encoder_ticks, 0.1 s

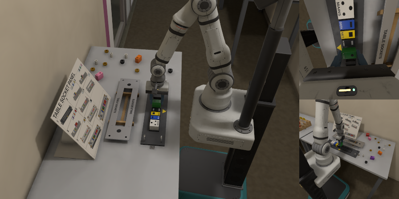R joints -10 14 145 0 21 -86, 354 51 74, 0 0 -100, 99 11 0, 44. Torso joints 480. Base. Camera 179 1176 1145, 14 -72 -68, -98 -20 1
1937,2208,3702,2048,2283,1064,44,480,0,0,2048

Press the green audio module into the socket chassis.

1937,2244,3706,2048,2243,1065,34,480,0,0,2048
